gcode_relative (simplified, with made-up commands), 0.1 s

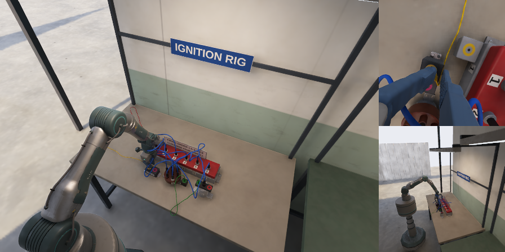R 593 -160 58, 0 -1 -100, 94 -34 1, 14. Base. Camera -141 -449 1179, 70 5 -71, 9 -100 2

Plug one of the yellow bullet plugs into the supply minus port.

G91 G1 X0.7 Y-1.2 Z-0.2 A0.0 B0.0 C0.0 S36.0
